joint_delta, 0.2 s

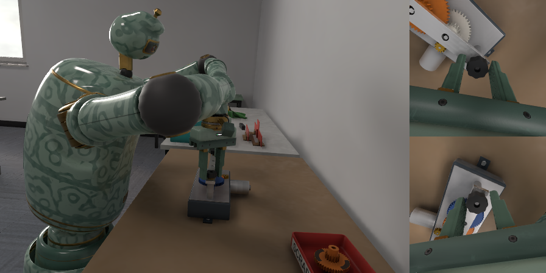R joints 132 50 -97 131 -107 108 -77, 430 -186 119, 0 0 -100, -85 -53 0, 36. L joints 137 16 -103 111 -94 91 86, 449 17 117, 0 0 -100, -39 92 0, 36. Torso joints 132. Base. Camera 392 -892 383, 2 97 -23, 100 -1 5

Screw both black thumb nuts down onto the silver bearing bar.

R515499482500510487233500 L493502507499492508774500
